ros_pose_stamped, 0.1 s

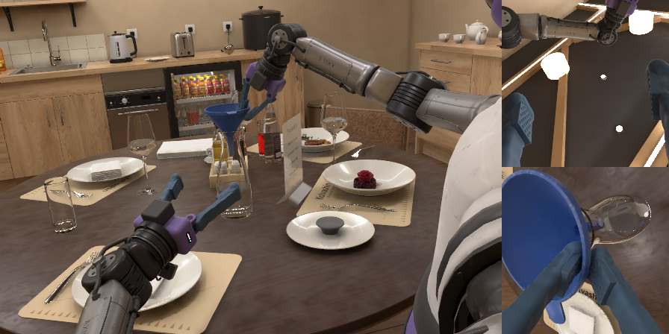R 668 -563 273, 56 0 -83, -82 -4 -56, 3. L 513 -146 248, -4 -95 30, 100 -4 0, 100. Camera 82 443 519, 48 -82 -31, -87 -48 -6
right_pose: {position: {x: 0.6681, y: -0.5630, z: 0.2730}, orientation: {x: -0.690, y: 0.661, z: -0.212, w: 0.206}}
right_gripper: {position: 0.0028}
left_pose: {position: {x: 0.5125, y: -0.1459, z: 0.2482}, orientation: {x: 0.426, y: 0.408, z: -0.584, w: 0.558}}
left_gripper: {position: 0.1000}

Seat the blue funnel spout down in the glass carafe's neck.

right_pose: {position: {x: 0.6681, y: -0.5632, z: 0.2676}, orientation: {x: -0.690, y: 0.661, z: -0.212, w: 0.206}}
right_gripper: {position: 0.0000}
left_pose: {position: {x: 0.5125, y: -0.1457, z: 0.2483}, orientation: {x: 0.426, y: 0.407, z: -0.584, w: 0.558}}
